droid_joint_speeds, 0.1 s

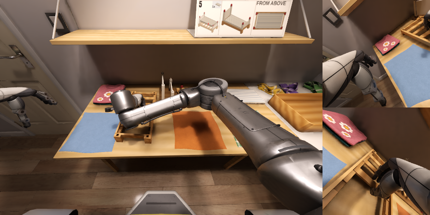R joints 82 14 -84 108 38 -105 104, 567 130 832, 13 -16 -98, 99 2 13, 26, tips 15 30 135, 25 72 136, 6 72 135, -11 72 131. L joints -13 74 37 138 75 -88 34, 432 496 960, 0 0 -100, -100 0 0, 104, tips 9 10 133, 25 -112 135, 6 -113 135, -11 -113 131. Torso joints 587. Base. Head 0 45. Camera 135 3 1288, 70 0 -71, 0 -100 0

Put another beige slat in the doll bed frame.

[0.19, 0.06, -0.04, 0.06, 0.19, 0.05, 0.10, 0.75, 0.000, 0.000, 0.000, 0.000, 0.000, 0.000, 0.010, -0.001, 0.000, 0.000, 0.000, 0.000, 0.00, 0.01, 0.01, 0.00, 0.01, -0.01, 0.00, 0.00, 0.000, 0.000, 0.000, 0.000, 0.000, 0.000, 0.000, 0.000, 0.000, 0.000, 0.000, 0.000, -0.004, 0.000, 0.000, 0.00, 0.00, 0.00]
